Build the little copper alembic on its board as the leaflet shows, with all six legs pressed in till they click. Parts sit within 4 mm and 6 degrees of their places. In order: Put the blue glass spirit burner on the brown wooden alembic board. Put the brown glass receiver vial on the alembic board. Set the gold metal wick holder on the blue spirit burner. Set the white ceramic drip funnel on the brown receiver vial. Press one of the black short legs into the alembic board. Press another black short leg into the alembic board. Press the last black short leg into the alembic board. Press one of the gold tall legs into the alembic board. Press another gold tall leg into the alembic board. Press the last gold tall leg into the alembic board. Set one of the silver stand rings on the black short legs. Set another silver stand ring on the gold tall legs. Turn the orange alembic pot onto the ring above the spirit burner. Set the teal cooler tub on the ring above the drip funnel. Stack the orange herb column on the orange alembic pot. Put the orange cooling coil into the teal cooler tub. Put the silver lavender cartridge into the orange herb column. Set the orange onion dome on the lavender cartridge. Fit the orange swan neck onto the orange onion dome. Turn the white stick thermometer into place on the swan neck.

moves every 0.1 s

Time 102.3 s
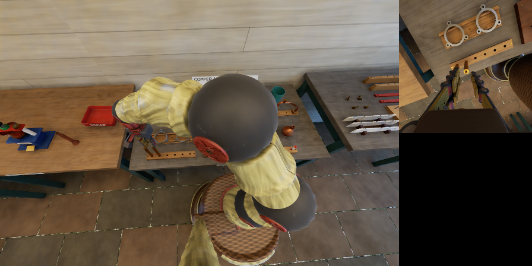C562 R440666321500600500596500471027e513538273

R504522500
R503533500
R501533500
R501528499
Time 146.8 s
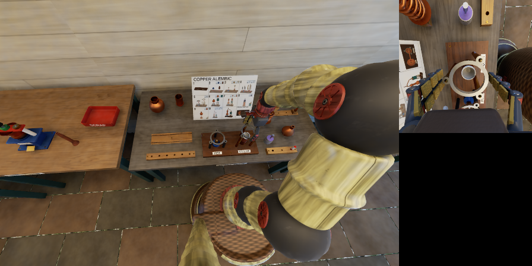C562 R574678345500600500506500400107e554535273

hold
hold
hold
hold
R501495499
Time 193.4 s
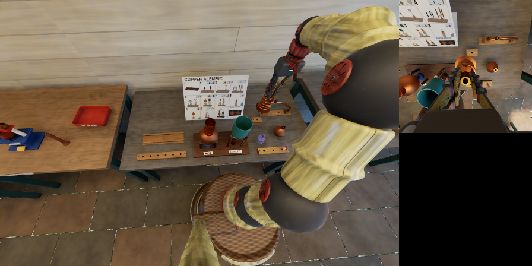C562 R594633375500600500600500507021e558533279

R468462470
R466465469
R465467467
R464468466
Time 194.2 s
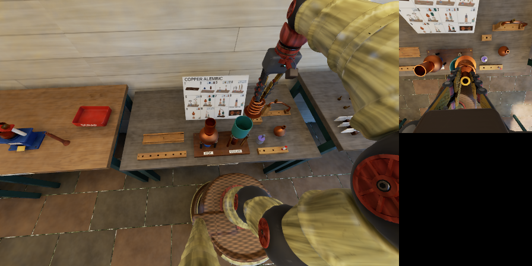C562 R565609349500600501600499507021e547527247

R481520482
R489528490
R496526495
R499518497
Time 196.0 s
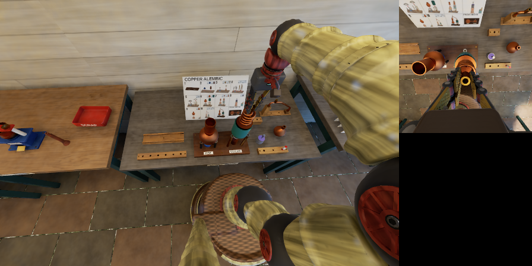C562 R559622344500600500600500507021e547528243

R501502500
R501502500
R501502499
R500502498
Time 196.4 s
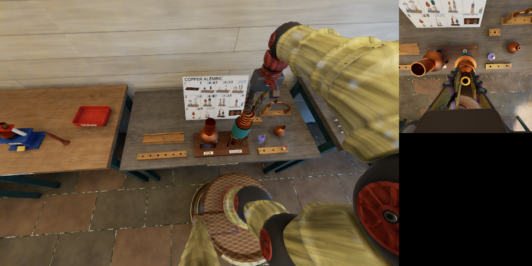C562 R559623345500600500600500507021e547528244

R501502498
R501502499
R501502499
R500503499
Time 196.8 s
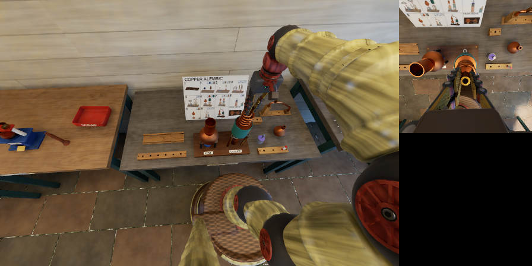C562 R559625344500600500600500507021e547528244

R500502499
R501500499
hold
hold
hold
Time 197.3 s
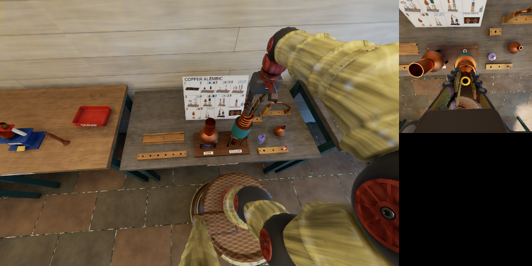C562 R559626344500600500600500507021e547528245

R500508499
R500518499
R500526499
R501526499
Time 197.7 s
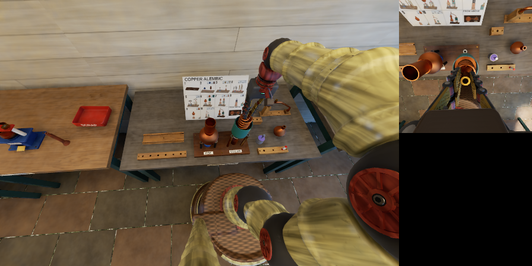C562 R559634344500600500600500507021e547528247

R501526499
R501524499
R501518499
R501513498
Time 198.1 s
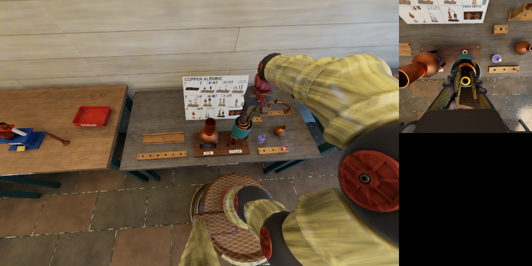C562 R559644344500600500600500507021e548529250

R501508499
R500506499
R500503499
hold
hold
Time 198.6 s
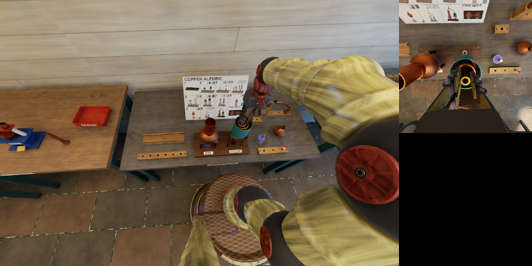C562 R559646345500600500600500507021e548530252

R500498499
hold
hold
R501498499
R501499499500500500511
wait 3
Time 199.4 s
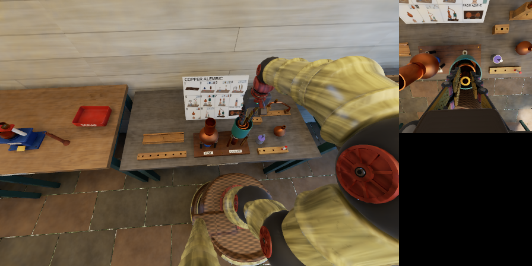C562 R559646345500600500600500507027e548530252

hold
hold
hold
R501492499
R501484498501500500494
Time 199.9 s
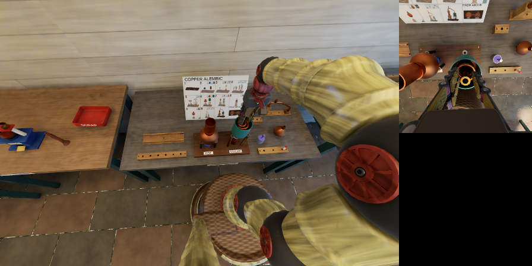C562 R559646344500600500600500507032e548530252

R503473499
R507466499
R520474500
R535491501
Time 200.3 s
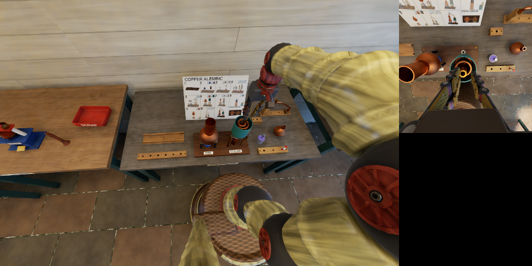C562 R563634345500600501600500507026e547529247

R547511502
R552522504
R551531503
R549535502
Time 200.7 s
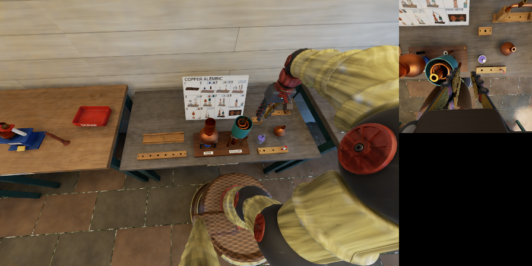C562 R579640346499600500600501507026e550529256

R544540501
R539544501
R532550501
R525554500
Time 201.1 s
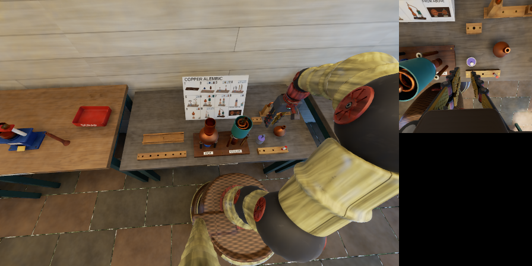C562 R598660347498600500600502507026e558533269

R518555500
R511552500
R506542500500500499500
R502531499
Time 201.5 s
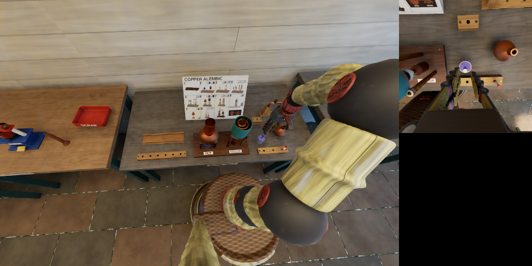C562 R603681347499600500600501507026e566539281

R500517498
R499507498
hold
hold
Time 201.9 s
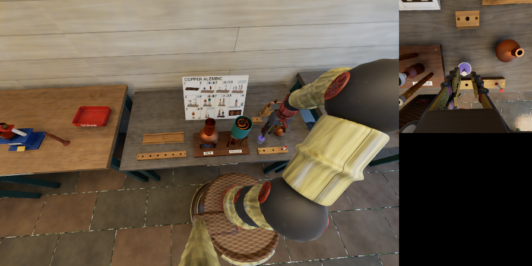C562 R603686346499600500600501507026e567541283

hold
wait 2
R498498499
hold
hold
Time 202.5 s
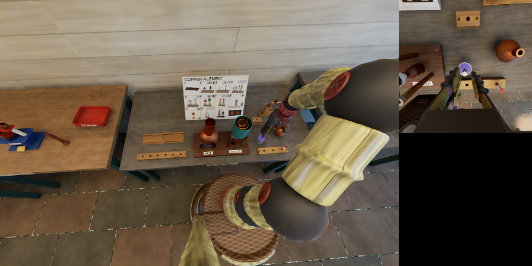C562 R603686347499600500600501507026e567541283

hold
R498511499
R496522499
R496526499
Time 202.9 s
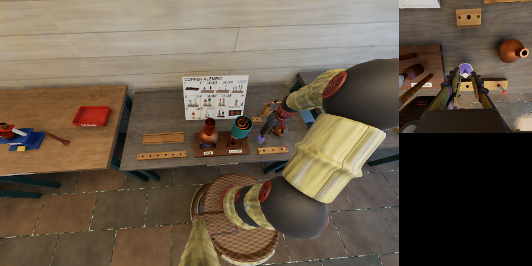C562 R602690347499600500600501507026e568543286

R499518500
R500509499
hold
hold
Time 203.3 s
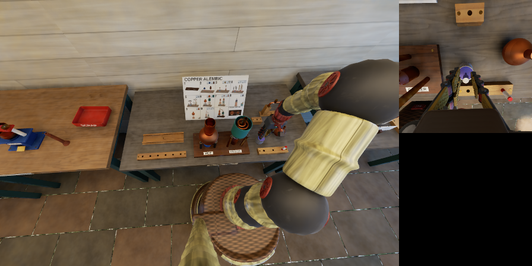C562 R602696346499600500600501507026e570545289

R499498499500500500483
hold
hold
hold
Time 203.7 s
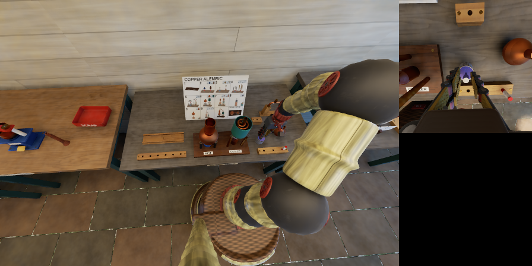C562 R602696346499600500600501507023e570545289

hold
hold
hold
hold
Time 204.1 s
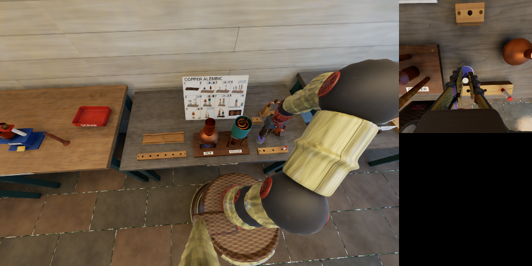C562 R602696346499600500600501507013e570545289

R499497499501500499496
R499487499
R499475499
R500459499
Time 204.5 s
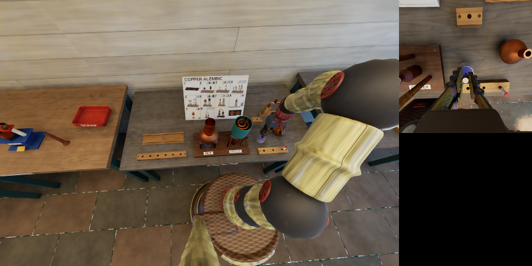C562 R602691346500600501600500507013e568543286

R500448499
R500440499
R499439499
R499440499
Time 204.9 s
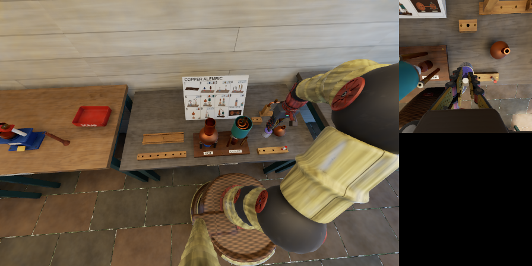C562 R602670346500600501600500507013e561536274

R499440500
R499439499
R497439499
R492440498
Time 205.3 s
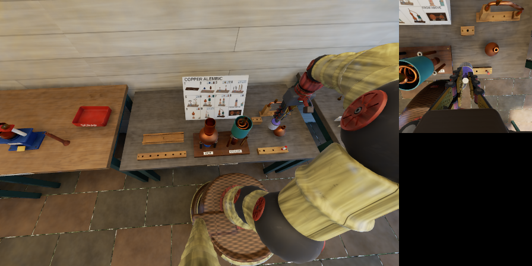C562 R601643346500600501600500507013e555531263

R486442499
R477445498
R467451497499501501500
R457460496
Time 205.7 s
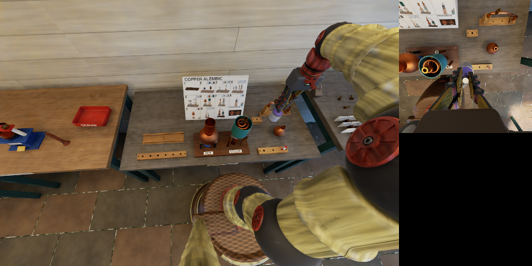C562 R591622346500600500600499506013e550528254

R450469496
R445479495
R442486495
R441492495
